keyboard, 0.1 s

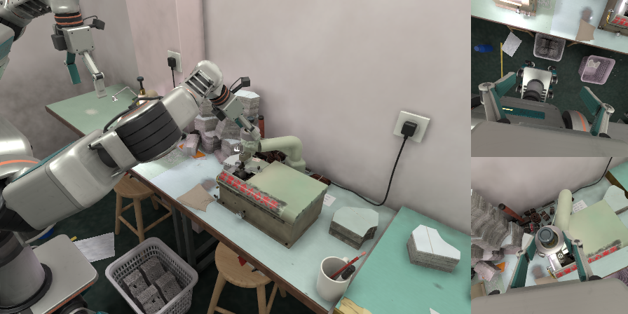R 45 522 920, 50 81 32, 54 0 -84, 64. L -429 354 857, 0 100 0, 74 0 -67, 144. Camera 796, 0 57 82, 100 0 0

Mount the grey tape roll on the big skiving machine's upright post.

R> d1 z20
